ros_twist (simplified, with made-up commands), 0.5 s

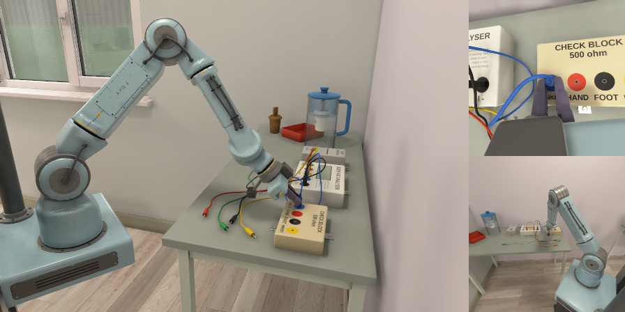R 575 -282 842, 52 -49 -70, -68 -73 0, 11. Base. Camera -16 -880 1268, 51 78 -35, 84 -55 0

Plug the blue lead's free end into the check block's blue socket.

twist: {linear: {x: 0.002, y: 0.001, z: -0.003}, angular: {x: 0.00, y: 0.00, z: 0.00}}
gripper: {position: 0.026}
cmd_vel: {linear: {x: 0.000, y: 0.000}, angular: {z: 0.000}}
